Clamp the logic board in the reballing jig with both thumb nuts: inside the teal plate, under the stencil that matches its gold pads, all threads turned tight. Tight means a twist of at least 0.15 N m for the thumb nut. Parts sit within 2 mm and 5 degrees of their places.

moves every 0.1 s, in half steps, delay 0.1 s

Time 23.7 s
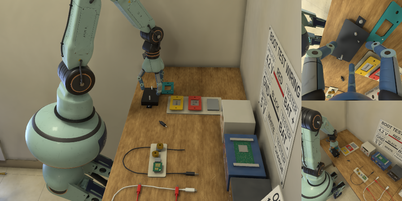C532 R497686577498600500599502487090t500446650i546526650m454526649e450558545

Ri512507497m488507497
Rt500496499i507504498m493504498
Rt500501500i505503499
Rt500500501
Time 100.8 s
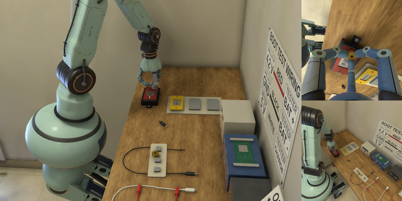C532 R495691589500600500596500471019t500482632i516508632m485508633e456560551

R502502503501612502500
R502502503500612500500
R502502503500612500500
R503502501502612499500
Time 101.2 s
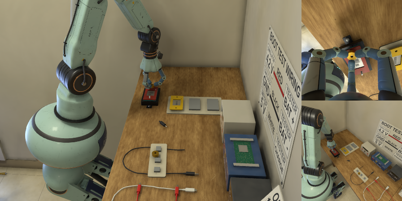C532 R495691589500600500540500408019t500482632i515508632m485508633e456560551

R503502501502614499500
R503502501502606499500
R503502501500564500500
hold
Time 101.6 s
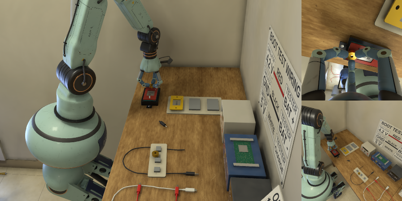C532 R495691589500600500458500409019t500482632i515508632m485508633e456560551

hold
hold
Rt500503499i496498498m505497498
R503502501500494500500t500501500i499500500m501500500
R503502501500482500500t500498500i502501500m498501500
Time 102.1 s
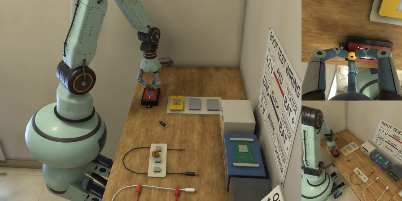C532 R495691589500600500450500414019t500482632i515508632m485508633e456560551

R503502501500466500500t500495500i504502500m496502500
R500502500500432500500
R500502500500402500500t500497500
R500500500500388500500m499501500
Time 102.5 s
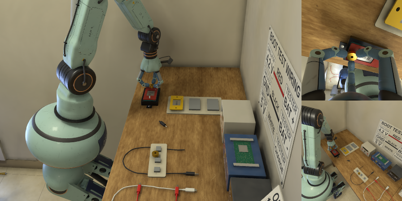C532 R495691589500600500477500403026t500479632i518510632m482510633e456560551

R500500500500386500500i501501500m499501500
R500500500500386500500t500500501
R500500500499386498500
R500500500499388498500t500500501
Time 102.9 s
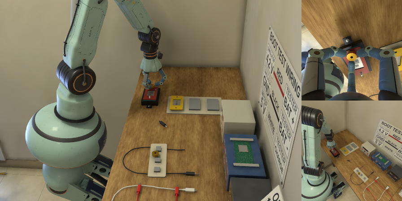C532 R495691589500600500560500420028t500478632i519511632m480511633e456560551

R500500500500386500500
R500500500498386501500
R500500500497386499500
R500500500500386500500
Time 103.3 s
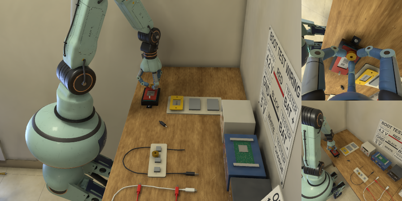C532 R495691589500600500600500494029t500478633i520511632m480511633e456560551

R500500500500388500500
R500500500499386498500
R500500500499386498500
R500500500498386501500
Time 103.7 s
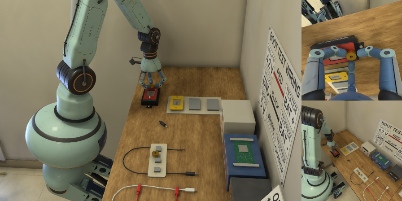C532 R495691589500600500569500573029t500478633i520511632m480511633e456560551

R500500500498386501500
R500500500499386498500
R500500500499388498500
R500500500498386501500
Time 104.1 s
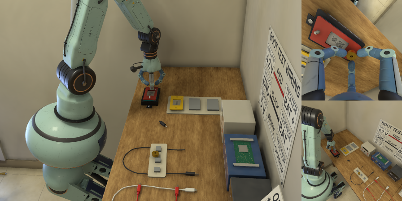C532 R495691589500600500489500599029t500478633i520511632m480511633e456560551

R500500500498386501500
R500500500499386498500
R500500500499386498500
R500500500500386500500
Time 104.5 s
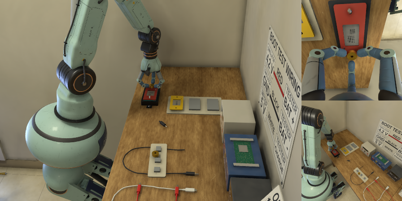C532 R495691589500600500417500555029t500478633i520511632m480511633e456560551

R500500500500386500500
R500500500499386498500
R500500500499394498500
R500500500500434500500
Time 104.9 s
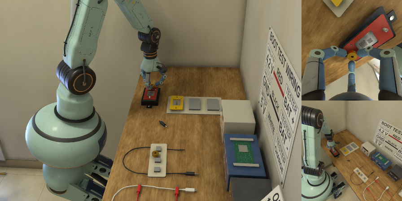C532 R495691589500600500404500471029t500478633i520511632m480511633e456560551

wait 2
R500500500500500500500
hold
Rt500505500i495498501m505498500
R500500500500502500500i492496501
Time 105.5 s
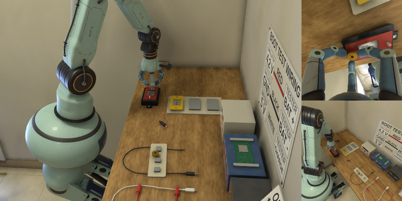C532 R495691589500600500417500445029t500478633i520511632m480511633e456560551

Rt500505500i496498500m505498500
R500500500500504500500t500504499i500500499
R500500500500510500500t500504500m500500499
R500502500500522500500t500500499i495497498m504498498
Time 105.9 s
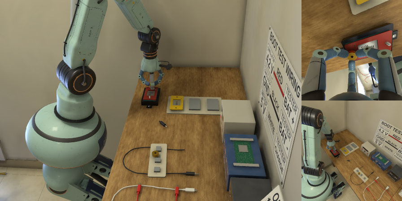C532 R495691589500600500416500446021t500483633i517510634m484510634e456560551

R500502500500538500500t500502497i491495495m507496495
R500500500500570500500t500502497i490495495m508495495
R500500500500598500500t500503497
R500500500501610502500t500504497i491496495m507495495
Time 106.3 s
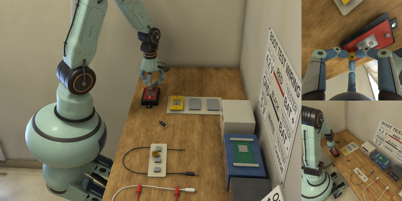C532 R495691589500600500403500476019t500483632i516508633m485509632e456560551

R500500500501614502500t500505497i490496495m508494495
R501500502500614500500
R501500502500614500500
R501500502502614499500i489496494
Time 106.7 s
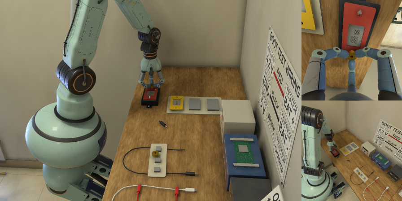C532 R495691589500600500418500557019t500483632i516508633m485509632e456560551

R501502502503614501500
R501502502501612502500
R501500502500612500500
R501500502500612500500
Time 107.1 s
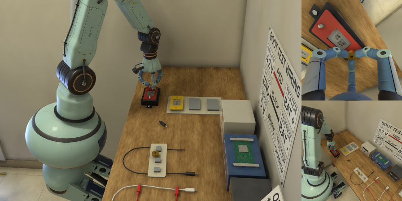C532 R495691589500600500491500600019t500483632i515508633m485508632e456560551

R501502502503612501500
R500502500503612501500
R500502500500614500500
R500502500500614500500
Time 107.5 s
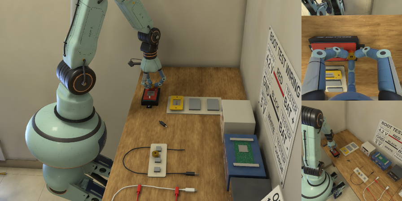C532 R495691589500600500570500572019t500482632i515508633m484508633e456560551

R500502500503614501500
R500502500503612501500
R501500502500614500500
R501502502500612500500
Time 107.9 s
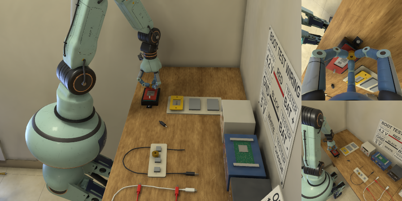C532 R495691589500600500600500493019t500482632i515508633m484508632e456560551

R501502502503612501500
R500502500503612501500i491496495m510496494
R501502502500612500500
R501502502500614500500
